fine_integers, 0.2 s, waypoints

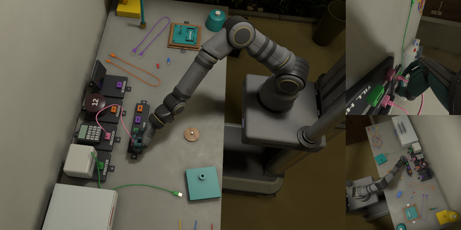R 594 258 51, 82 7 -57, -6 100 3, 5, tips 14 27 90, 16 50 92, 5 38 52. Base. Camera 438 621 1047, 2 -44 -90, -99 -12 4
59373,25807,5118,-444,21726,686,478,1423,2652,9025,1572,5011,9186,529,3769,5234,0,0,0

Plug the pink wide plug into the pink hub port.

59375,25699,5021,-454,21736,678,0,1520,3444,8627,1731,4108,8681,531,3771,5253,1,-12,0
